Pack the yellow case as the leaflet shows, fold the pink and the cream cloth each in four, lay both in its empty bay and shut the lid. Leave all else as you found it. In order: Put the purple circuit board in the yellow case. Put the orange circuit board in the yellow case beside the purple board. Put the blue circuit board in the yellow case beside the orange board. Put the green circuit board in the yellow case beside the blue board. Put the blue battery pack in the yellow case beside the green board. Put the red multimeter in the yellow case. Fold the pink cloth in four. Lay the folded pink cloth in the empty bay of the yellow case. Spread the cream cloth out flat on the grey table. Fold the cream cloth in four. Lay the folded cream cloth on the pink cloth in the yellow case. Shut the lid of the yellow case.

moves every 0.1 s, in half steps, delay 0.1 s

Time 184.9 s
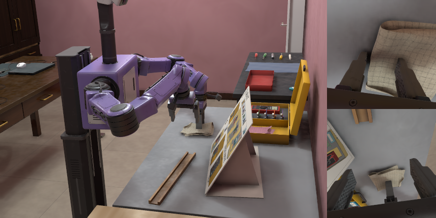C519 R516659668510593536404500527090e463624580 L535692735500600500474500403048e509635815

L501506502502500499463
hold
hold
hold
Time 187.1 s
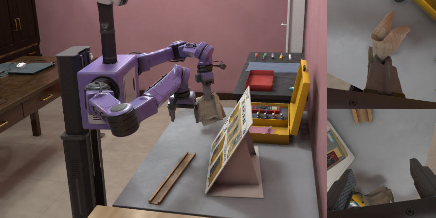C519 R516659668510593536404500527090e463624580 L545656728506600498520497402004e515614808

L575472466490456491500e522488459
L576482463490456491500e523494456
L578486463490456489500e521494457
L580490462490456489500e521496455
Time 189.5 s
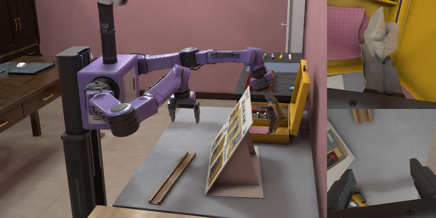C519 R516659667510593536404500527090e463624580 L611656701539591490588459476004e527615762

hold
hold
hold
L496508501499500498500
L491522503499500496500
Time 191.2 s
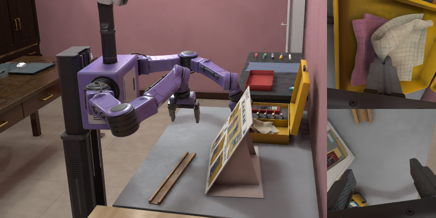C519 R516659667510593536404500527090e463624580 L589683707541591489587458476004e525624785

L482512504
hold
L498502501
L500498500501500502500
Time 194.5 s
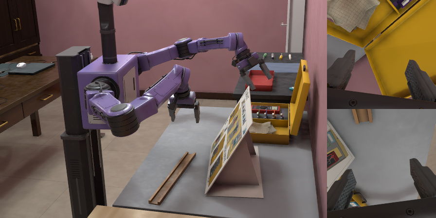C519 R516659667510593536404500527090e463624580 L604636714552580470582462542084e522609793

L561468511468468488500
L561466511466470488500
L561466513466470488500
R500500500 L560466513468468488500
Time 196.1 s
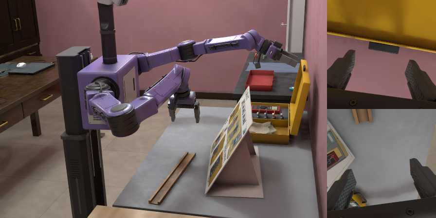C519 R516659667510593536404500527090e463624580 L641616722587543476527500596084e525610781

hold
L504504499
L512508498
L526516495
L536522494
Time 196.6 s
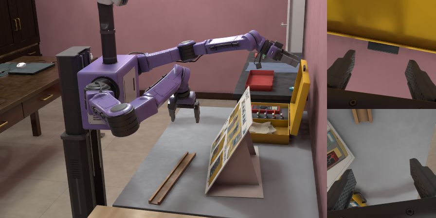C519 R516659668510593536404500527090e463624580 L642617722587542476527500596084e525611780

L537524491
L535520490
L525512493
L518508496
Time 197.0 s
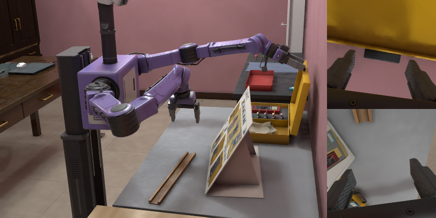C519 R516659667510593536404500527090e463624580 L649620721587542476527500596084e526612771

hold
hold
hold
L500500500500500500460
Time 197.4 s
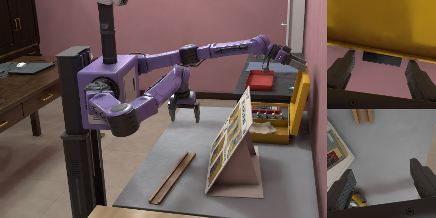C519 R516659667510593536404500527090e463624580 L650621720587542476527500596084e527613767

L500500500500500500460
L500500500500500500460
L500500500500500500490
L500500500500500500490
L500500500500500500490
hold
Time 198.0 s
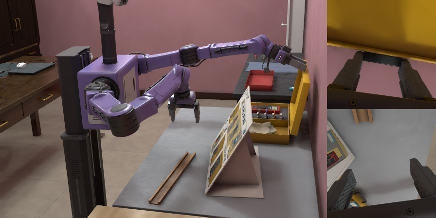C519 R516659667510593536404500527090e463624580 L650621720587542476527500596060e527613766

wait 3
L482498504
L461496509501500502500e497498573
L428494518502500506500e489496610
L401496525503500509500e477494624
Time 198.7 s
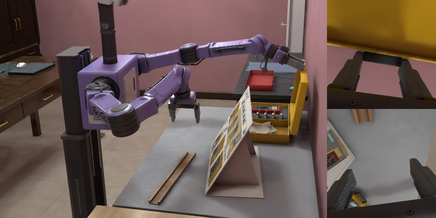C519 R516659667510593536404500527090e463624580 L647621721588542476526500597060e526612772

L388504530501502510500e469492625
L384512531501502510500e463496614
L384524531501502510500e459504603
L386532531502502512500e456510593
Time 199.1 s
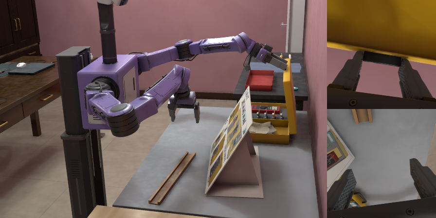C519 R516659667510593536404500527090e463624580 L628621726586546477526500597060e522611793

L388542530502500512500
L394552530502502512500
L398562529502502512500
L403568527502500512500
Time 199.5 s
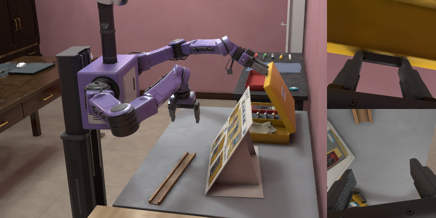C519 R516659667510593536404500527090e463624580 L609628731583551478526500597060e514613808

L410578527502500512500
L415584525501502510500
L423592522501502510500e463532540
L432594519501500510500e466534537
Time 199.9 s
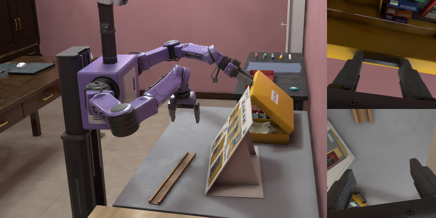C519 R516659667510593536404500527090e463624580 L593642736580555478526500597060e507616818

L444594517501500510500
L456588513501500508500
L464582512503500508500
L472580510501500508500
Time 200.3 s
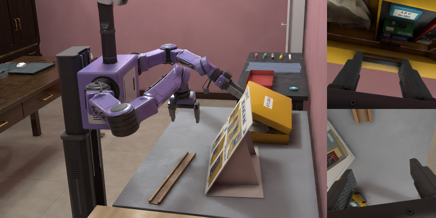C519 R516659667510593536404500527090e463624580 L584658738578559479526500596060e502621823

L477578508
L481576506502500506500
L485568505502500506500
L489558504502500506500
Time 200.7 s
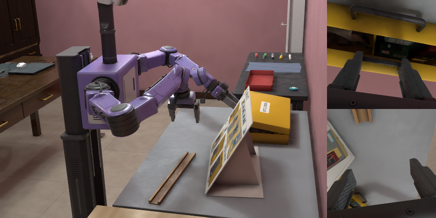C519 R516659667510593536404500527090e463624580 L580671739576562479526500596060e500625825

L492546503
L494538502
L496530501502500506500
L498526501
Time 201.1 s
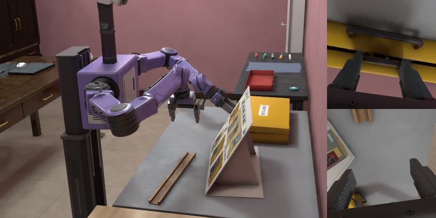C519 R516659668510593536404500527090e463624580 L579678740576562479527500596060e500627824

L498516501
hold
hold
L498506501499500504522
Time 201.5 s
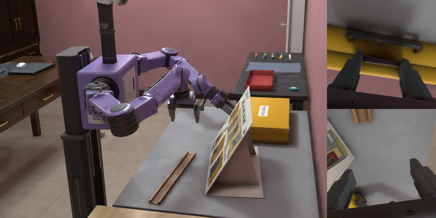C519 R516659667510593536404500527090e463624580 L579679740575563480527500596060e501627824

L498500501
L494486502501500502500
L485480505
L467474509
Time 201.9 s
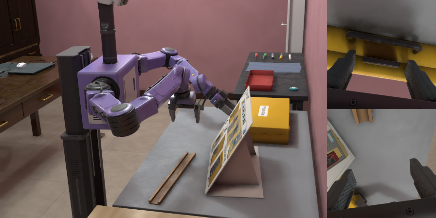C519 R516659668510593536404500527090e463624580 L578679740574564480527500596082e500627824

L455464511501500504500
L450444513501500510500
L451428512504500518500e474478517
L460412512507500527500e491472503
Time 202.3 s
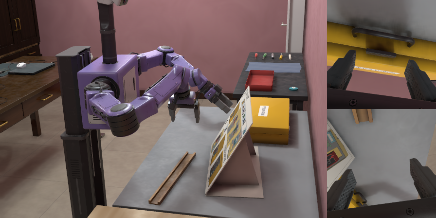C519 R516659668510593536404500527090e463624580 L570672742572567480526500596082e496625828

L465408508509500533500
L474418505508500529500
L480440503505500521500
L488464502505500513500
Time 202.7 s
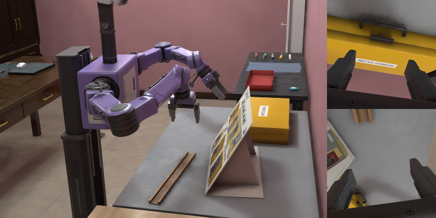C519 R516659667510593536404500527090e463624580 L565657744560578484526500597082e495620828

hold
hold
hold
hold
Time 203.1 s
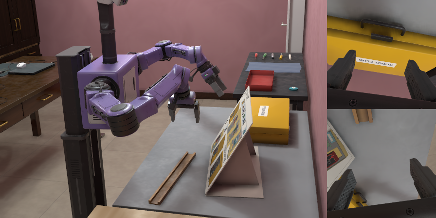C519 R516659667510593536404500527090e463624580 L564654744557581485526500597082e496617827

hold
hold
hold
hold
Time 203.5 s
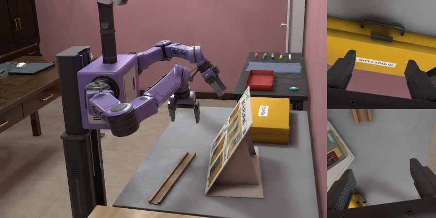C519 R516659667510593536404500527090e463624580 L564654744557581485526500597082e496617827

hold
hold
hold
hold
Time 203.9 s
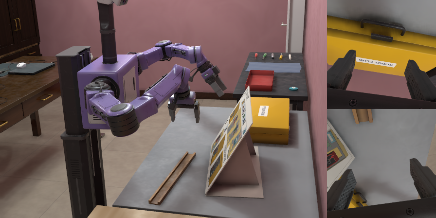C519 R516659667510593536404500527090e463624580 L564654744557581485526500597082e496617827

done
